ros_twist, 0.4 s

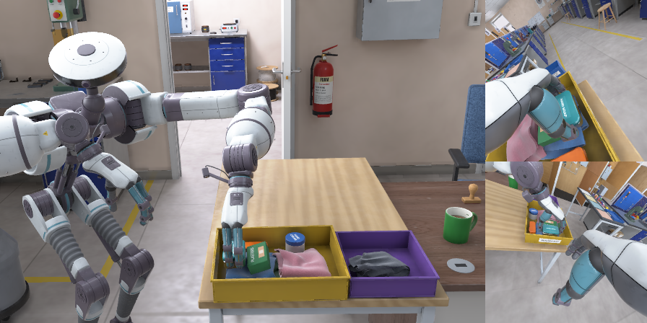R 616 -206 185, -1 10 -99, 99 16 0, 101, tips 21 -2 153, 30 118 155, 6 119 155. L 840 -48 68, 4 -4 -100, -64 77 -6, 85, tips 21 -6 154, 30 -112 155, 6 -112 155. Base. Camera 1587 -842 757, -62 70 -37, 76 65 -3

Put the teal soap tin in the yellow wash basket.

right_twist: {linear: {x: 0.000, y: 0.000, z: 0.000}, angular: {x: 0.00, y: 0.00, z: 0.00}}
right_gripper: {position: 0.101}
right_thumb: {thumb_x: 0.000, thumb_y: 0.000, thumb_z: 0.000}
right_index: {index_x: 0.000, index_y: 0.000, index_z: 0.000}
right_middle: {middle_x: 0.000, middle_y: 0.000, middle_z: 0.000}
left_twist: {linear: {x: -0.001, y: 0.001, z: -0.022}, angular: {x: 0.00, y: 0.00, z: 0.00}}
left_gripper: {position: 0.071}
left_thumb: {thumb_x: 0.000, thumb_y: 0.000, thumb_z: 0.000}
left_index: {index_x: 0.000, index_y: 0.000, index_z: 0.000}
left_middle: {middle_x: 0.000, middle_y: 0.000, middle_z: 0.000}
cmd_vel: {linear: {x: 0.000, y: 0.000}, angular: {z: 0.000}}
